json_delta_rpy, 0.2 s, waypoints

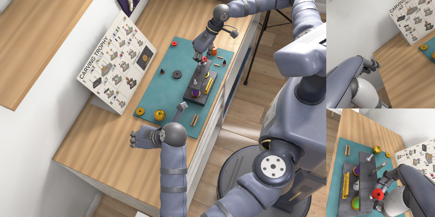R 464 -264 978, 0 2 -100, 49 87 2, 19, tips 16 30 124, 24 64 125, 7 64 125, -10 43 56, -22 42 50. L 449 241 1162, 0 0 -100, -100 0 0, 96, tips 15 12 123, 21 -106 124, 4 -106 125, -13 -107 122, -28 -104 102. Base. Camera 152 502 2114, 30 -36 -88, -90 -41 -13

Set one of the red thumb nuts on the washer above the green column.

{"right": {"position": {"x": 0.1, "y": 0.0, "z": -11.1}, "grip": 0.04, "thumb": {"thumb_x": 2.1, "thumb_y": 14.6, "thumb_z": -4.1}, "index": {"index_x": -2.0, "index_y": -9.6, "index_z": -3.0}, "middle": {"middle_x": -0.6, "middle_y": -4.0, "middle_z": -1.2}, "ring": {"ring_x": -0.1, "ring_y": 0.2, "ring_z": -0.1}, "little": {"little_x": 0.6, "little_y": -0.5, "little_z": 0.3}}, "base": {"forward": -0.2, "left": 0.0, "turn_left": 0.0}}
